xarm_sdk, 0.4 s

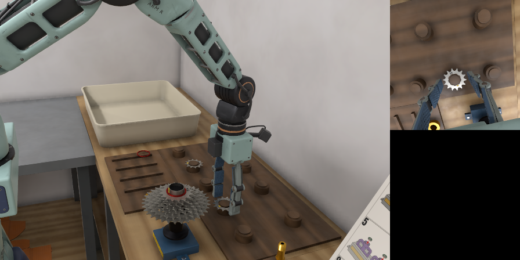R 554 -66 48, 0 0 -100, 5 -100 0, 70. Base. Camera 171 -753 574, 36 84 -41, 93 -38 3
arm.set_servo_cartesian([553.8, -66.2, 47.9, -179.8, -0.2, 3.0])
arm.set_gripper_position(431)
base.move(0.0, 0.0, 0.0)

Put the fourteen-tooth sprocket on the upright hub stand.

arm.set_servo_cartesian([553.8, -65.4, 45.7, -179.9, -0.2, 3.0])
base.move(-0.1, -0.1, 0.0)
